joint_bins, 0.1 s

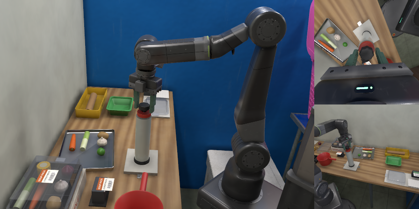R joints -41 12 88 0 80 -67, 398 206 257, 0 0 -100, -95 -31 0, 53. Torso joints 381. Base. Camera -309 865 762, 62 -64 -45, -69 -72 6

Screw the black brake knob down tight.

128 128 128 128 128 84 123 128 128 128 128
